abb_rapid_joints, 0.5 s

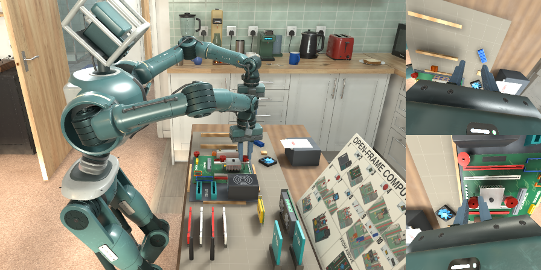R joints 107 4 -119 73 -65 69 138, 512 6 90, 2 1 -100, -98 -21 -2, 22. L joints 116 37 -122 75 -66 80 121, 554 268 167, 1 0 -100, 100 0 1, 38. Torso joints 395. Base. Camera 376 -1080 683, -2 91 -42, 100 2 0
T_ROB_R: MoveAbsJ [106.9,3.9,-118.8,72.7,-65.0,69.5,138.2], vmax, fine, tool0;
T_ROB_R: g_MoveTo 22.1;
T_ROB_L: MoveAbsJ [116.1,37.1,-122.3,75.4,-66.4,80.4,120.7], vmax, fine, tool0;
T_ROB_L: g_MoveTo 37.7;
Set_torso [395.3];
Set_base [0.0,0.0,0.0];

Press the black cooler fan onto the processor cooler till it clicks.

T_ROB_R: MoveAbsJ [107.2,3.9,-118.7,72.7,-64.7,69.8,138.5], vmax, fine, tool0;
T_ROB_R: g_MoveTo 32.1;
T_ROB_L: MoveAbsJ [115.9,36.9,-122.2,75.3,-66.4,80.3,120.3], vmax, fine, tool0;
T_ROB_L: g_MoveTo 67.7;
